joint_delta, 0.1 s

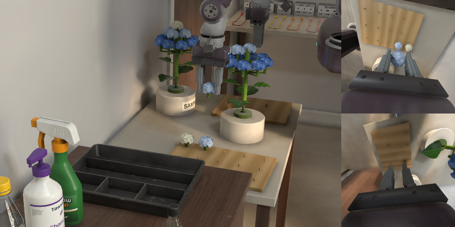R joints 4 12 35 113 0 21 -4, 357 -210 979, -1 0 -100, 0 100 0, 25. L joints 2 25 35 97 -1 22 -94, 423 205 940, 1 0 -100, 100 -4 1, 39. Torso joints 784. Base. Camera 88 1640 1446, 28 -89 -37, -95 -30 2

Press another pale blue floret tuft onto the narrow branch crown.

R500500500500501499499500 L436423484553505544564461 B500500500
